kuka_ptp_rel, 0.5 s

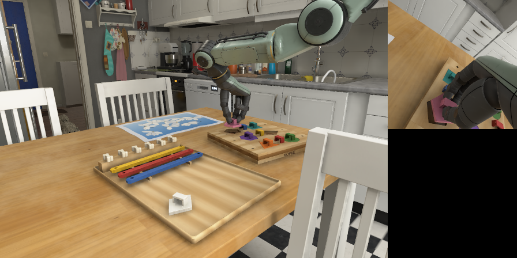R joints 19 33 52 -35 -98 109, 577 -297 85, 0 0 -100, -63 -78 0, 11, tips 19 40 148, 31 70 150, 8 72 150, -13 51 68. Torso joints 745. Camera 376 633 321, 34 -90 -28, -94 -35 -2

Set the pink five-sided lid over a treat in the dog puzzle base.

PTP_REL {A1 -0.48, A2 3.36, A3 -9.88, A4 -0.30, A5 2.80, A6 7.19}
GRIP(0.0)
